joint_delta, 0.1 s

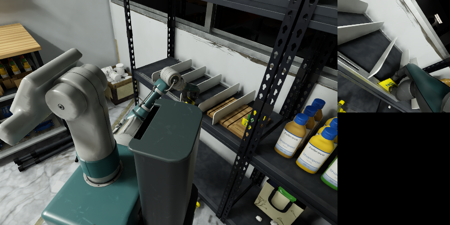R joints 37 32 88 114 -56 -89 -10, 2 -658 712, -18 0 -98, -56 -82 10, 0, tips 15 40 124, 24 53 126, 7 54 125, -10 43 56, -22 42 51. Torso joints 411. Base. Camera -159 205 1360, 23 -73 -64, -95 -32 1

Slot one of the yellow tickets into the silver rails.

R492492497489487508508500t504515495i498491497m499492496r500500500l501500500 B500500500
